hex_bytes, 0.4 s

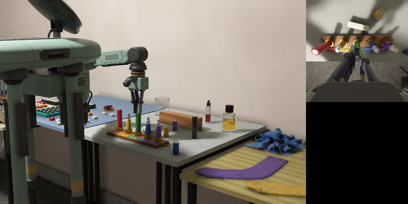R -65 374 1728, 0 100 0, 75 0 -67, 7. Base. Camera 512, 0 19 98, 100 0 0

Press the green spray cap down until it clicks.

8038078B5800800800ED6800800800
